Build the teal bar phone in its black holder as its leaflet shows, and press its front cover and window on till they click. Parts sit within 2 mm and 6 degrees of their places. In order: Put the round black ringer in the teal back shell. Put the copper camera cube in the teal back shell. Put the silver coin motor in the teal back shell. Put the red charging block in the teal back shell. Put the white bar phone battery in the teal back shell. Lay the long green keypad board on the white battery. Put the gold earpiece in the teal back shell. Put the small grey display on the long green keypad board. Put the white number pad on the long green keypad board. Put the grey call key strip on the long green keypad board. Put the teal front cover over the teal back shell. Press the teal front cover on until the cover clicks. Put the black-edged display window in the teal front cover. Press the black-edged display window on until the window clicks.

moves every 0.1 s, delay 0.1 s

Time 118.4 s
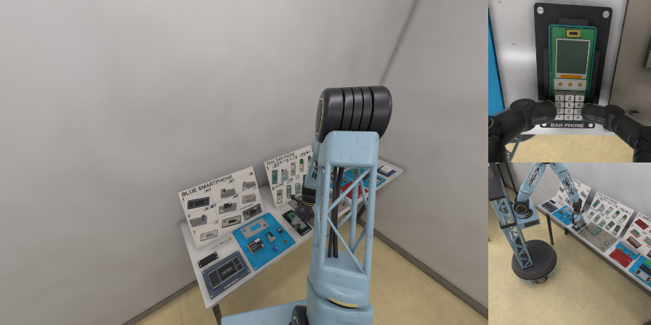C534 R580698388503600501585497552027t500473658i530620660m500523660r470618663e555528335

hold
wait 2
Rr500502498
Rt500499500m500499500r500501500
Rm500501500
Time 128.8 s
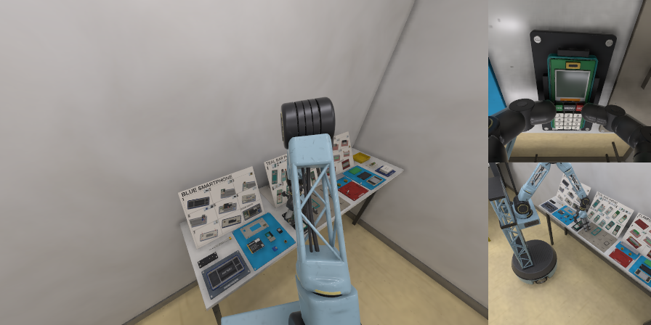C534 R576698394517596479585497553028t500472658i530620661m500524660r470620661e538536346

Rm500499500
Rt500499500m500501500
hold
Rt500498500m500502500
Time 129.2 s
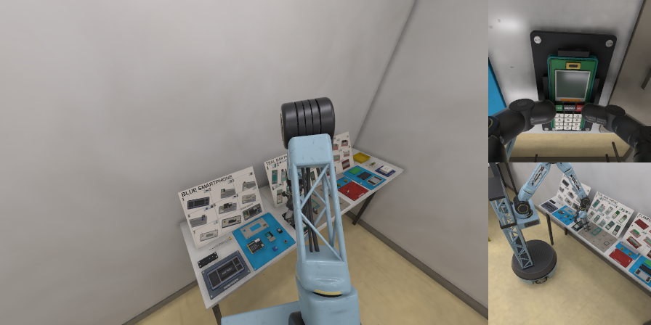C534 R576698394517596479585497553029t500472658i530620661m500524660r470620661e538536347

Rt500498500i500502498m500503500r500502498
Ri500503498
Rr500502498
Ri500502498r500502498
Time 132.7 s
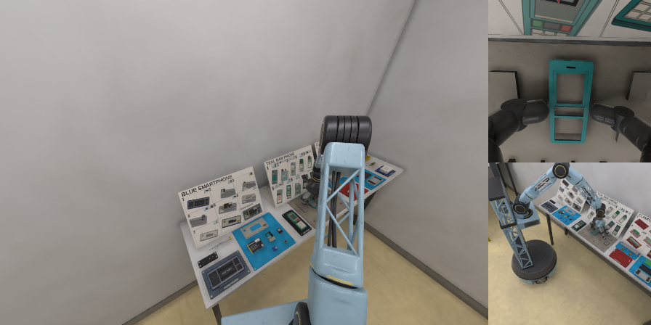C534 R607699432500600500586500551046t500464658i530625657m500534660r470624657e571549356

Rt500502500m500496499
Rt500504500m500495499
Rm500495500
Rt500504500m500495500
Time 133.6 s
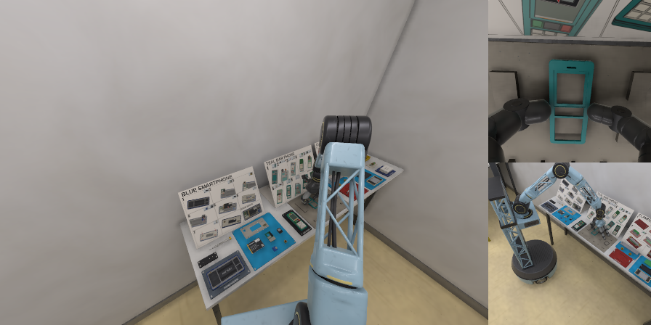C534 R607699432500600500586500551041t500466658i530622659m500531660r470622659e571549356

Ri500499501
hold
R500500500r500501499
R500499500
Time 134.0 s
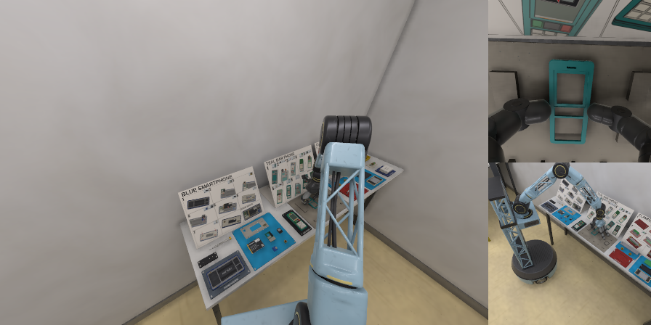C534 R607699432500600500586500551041t500466658i530621661m500531660r470619662e571549356

R500496500
R500494499r500499500
R497490496
R493487492r500498502
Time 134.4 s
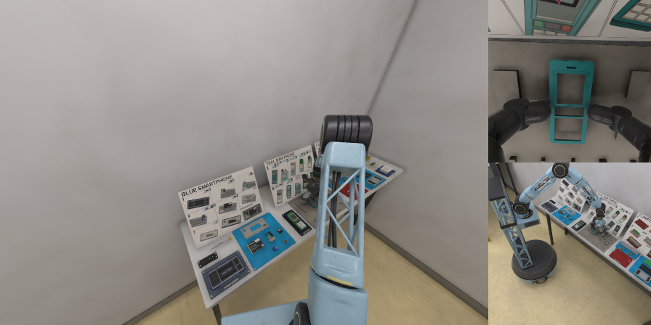C534 R606697431500600500586500551041t500466658i530621661m500531660r470619662e570548355

R484487482
R474492470
R466496461500499500500r500501499
R464497459
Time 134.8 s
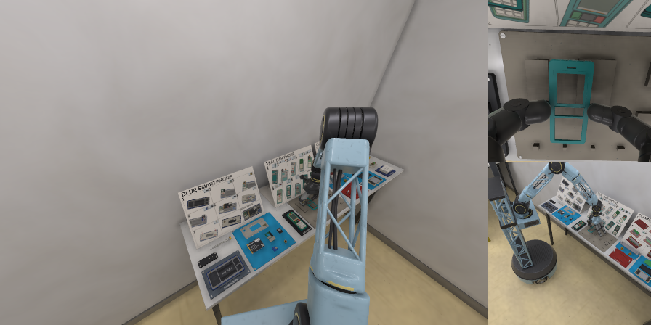C534 R597693421500600501586500552041t500466658i530621661m500531660r470619662e565539348

R464499459
R464500459
R466501460
R469502464
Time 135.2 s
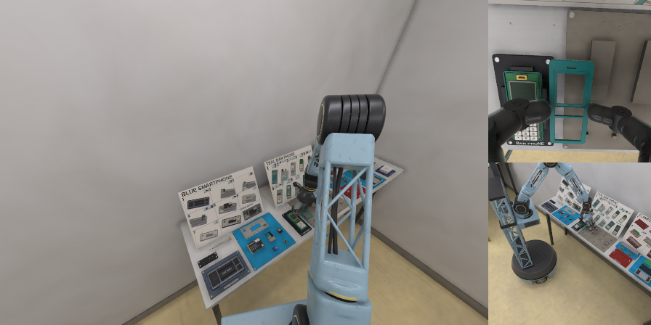C534 R582693404500600501585499552041t500466658i530621661m500531660r470617663e557531339

R476503472
R484503482
R492503490
R497504496
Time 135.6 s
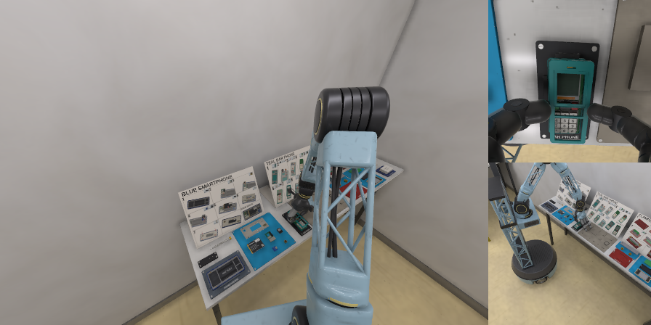C534 R575694395500600501586499552041t500466658i530621661m500531660r470617663e554528335

R499505500
R500504501
R500503500
R500502500
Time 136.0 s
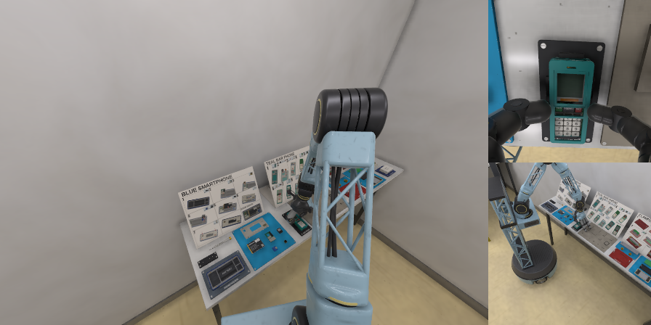C534 R575696395500600500585500552041t500466658i530621661m500531660r470617663e554529336

hold
R500501500
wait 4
R500501500
R500503500
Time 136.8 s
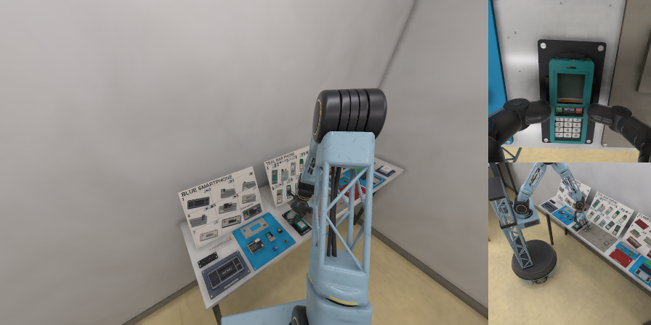C534 R575696395500600500585500552041t500466658i530621661m500531660r470617663e554529337

R500504500499499500500
hold
R500500500500500500500
hold
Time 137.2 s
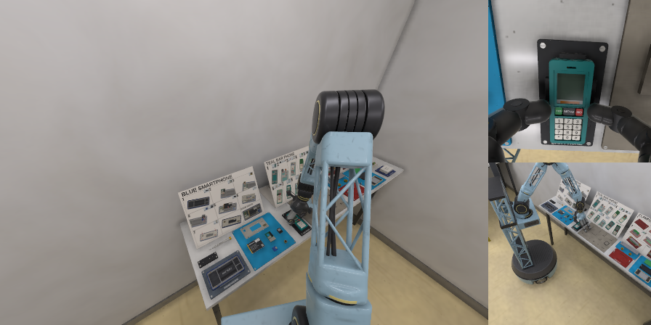C534 R575697395500600499585500553041t500466658i530621661m500531660r470617663e554530337

hold
R500499500
R500498500
R500499500
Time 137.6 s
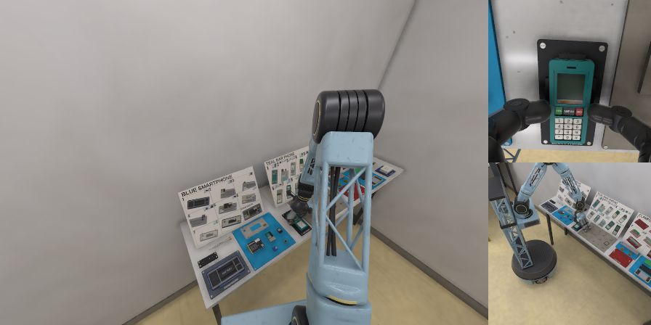C534 R575697395500600500585500552041t500466658i530621661m500531660r470617663e554529337

R500501500
hold
hold
hold
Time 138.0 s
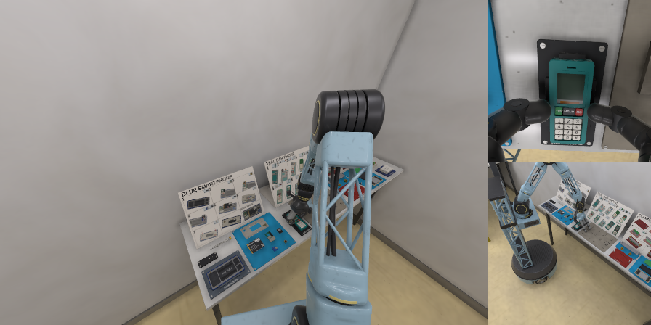C534 R575697395500600500585500552041t500466658i530621661m500531660r470617663e554529337

Rt500501500m500499500r500502499
Rt500500499m500499500r500501500
Rt500499500m500501500
hold
Rt500498500m500502500
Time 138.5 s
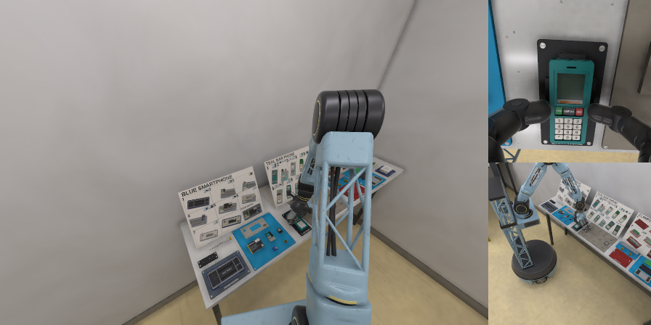C534 R575697395500600500585500552042t500466658i530621661m500532660r470617664e554529337

Rt500498500i500502498m500502500r500504497
Ri500503497r500506495
Ri500503497r500506495
R500499500i500505496r500505496
R500497500
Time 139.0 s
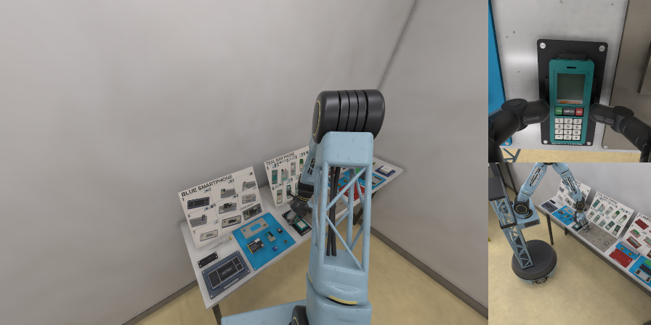C534 R575697395500600500585500552045t500464658i530620661m500533661r470622659e554529337

R499496502t500502500m500496500r500502498
R497497505t500505500m500492500
R497499505t500509500m500489500
R498500503t500506500m500494500
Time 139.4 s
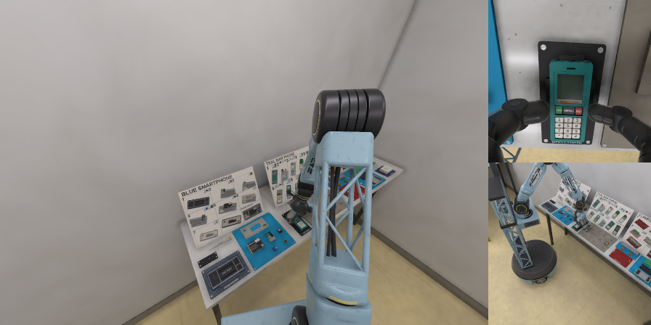C534 R574696396500600500585500552038t500467658i530625657m500528661r470622659e554529337

Rt500505500m500495500
Rt500503500
hold
Rt500503500
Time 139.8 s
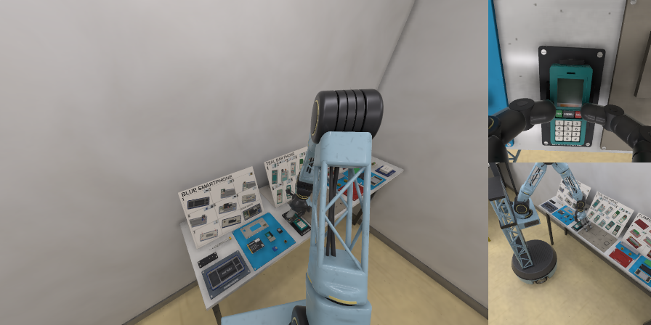C534 R574696397500600500585500552026t500473658i530625657m500522661r470622660e554529337

Rt500500499i500499501m500497499
R500501500t500501500i500499500m500500499
R500502500t500500499m500499499
R500504500t500502500i500501499m500501500r500504497
R500505500
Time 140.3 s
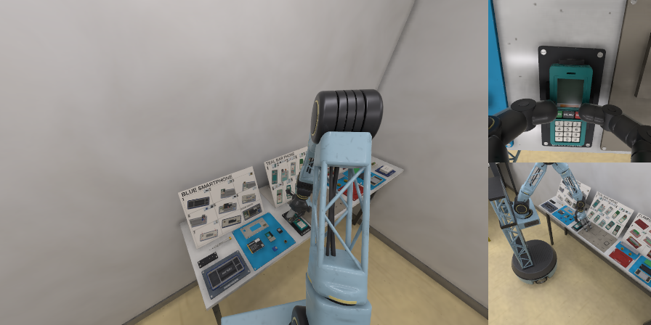C534 R574697397500600500585500552023t500474658i530623657m500521660r470622659e554530338

R500505499t500502500r500502498
R500506499
R501508500t500502501i500499501m500501501
R501509500t500501501m500500501
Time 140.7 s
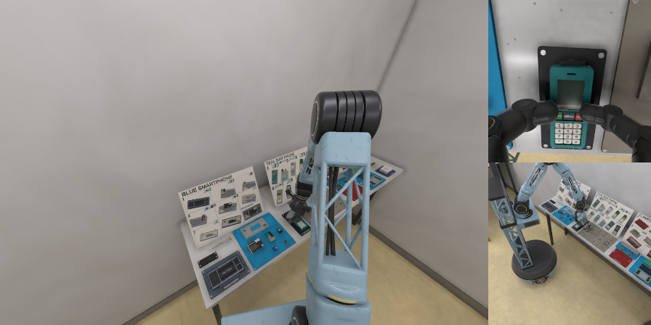C534 R574698397500600500585500552023t500475657i530625656m500522659r470625657e554530339

R501509500i500498502r500498502
R500508499t500499501i500497503r500497503
R500507499i500497503r500496503
R500503499r500499501
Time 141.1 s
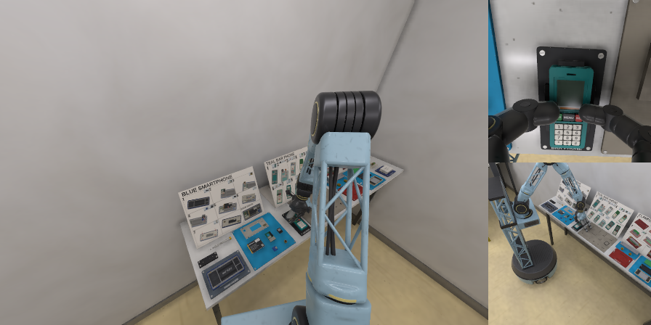C534 R574698397500600500585500552021t500476656i530623658m500521658r470623659e554530339

R500500499
R500497499r500499501
R500495499t500500501i500500499m500500501r500499500
R500494500i500503497m500501501r500502498
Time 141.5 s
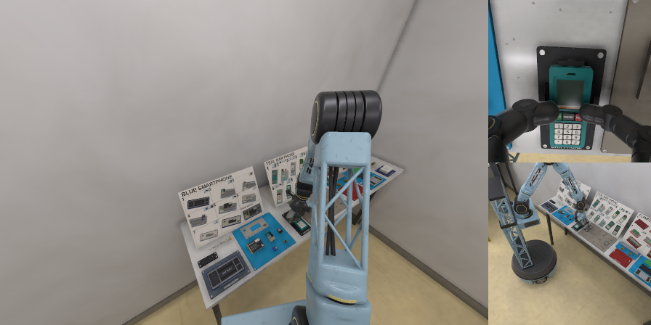C534 R574697397500600500585500552022t500475657i530622660m500521660r470622660e554530338

R500495500i500504496
Ri500503497
Ri500503497
hold
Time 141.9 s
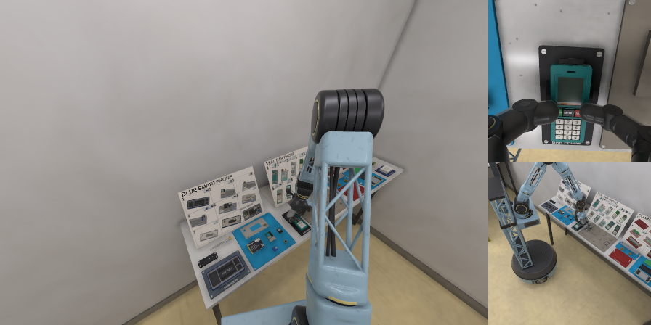C534 R574696397500600500585500552022t500476657i530619662m500522660r470624657e553529337

Ri500503497
R500498500i500503497
R500495500i500506494
R503494502t500497501m500503500
R509497505501501500500t500494501m500507500
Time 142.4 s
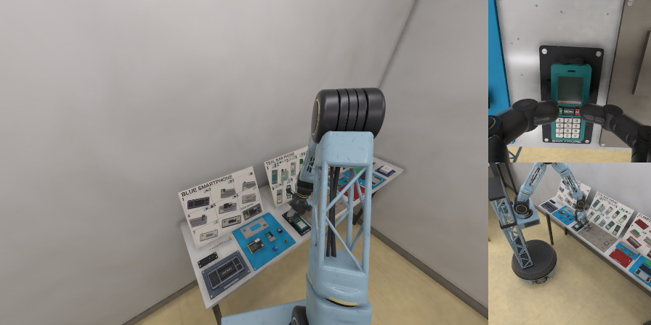C534 R574694397500600500585500552023t500475658i530618663m500522660r470624657e553528336

R520500511502502501500t500494500
R532501519502502501500
R542500524503503501500
R544499526503503502500t500499500
